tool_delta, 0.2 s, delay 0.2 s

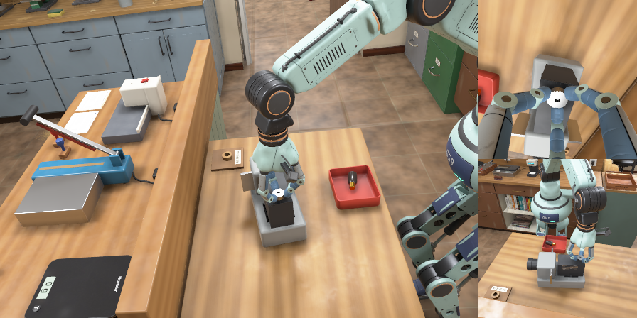R 5 641 689, -1 100 1, -98 -1 20, 20, tips 0 -18 145, 15 10 145, -16 9 146. Base. Camera 1594, -8 61 79, 99 13 0

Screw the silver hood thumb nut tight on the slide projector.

R501499499500500604485t500513493i483490490m517489489 B500500500
